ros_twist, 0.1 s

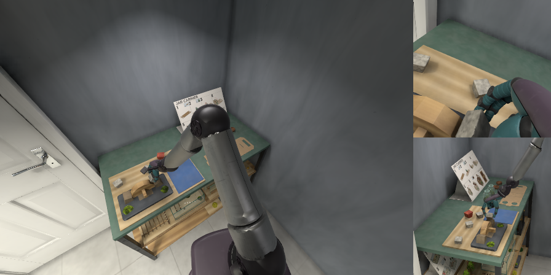R 493 362 110, -15 31 -94, 91 42 0, 35, tips 16 20 124, 24 70 125, 7 70 125, -10 43 56, -22 42 51. Camera 23 143 840, 70 -11 -71, -15 -99 0

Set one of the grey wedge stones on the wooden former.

twist: {linear: {x: 0.000, y: 0.007, z: -0.030}, angular: {x: 0.00, y: 0.00, z: 0.00}}
gripper: {position: 0.020}
thumb: {thumb_x: 0.000, thumb_y: 0.000, thumb_z: 0.000}
index: {index_x: 0.000, index_y: 0.000, index_z: 0.000}
middle: {middle_x: 0.000, middle_y: 0.000, middle_z: 0.000}
ring: {ring_x: 0.000, ring_y: 0.000, ring_z: 0.000}
little: {little_x: 0.000, little_y: 0.000, little_z: 0.000}
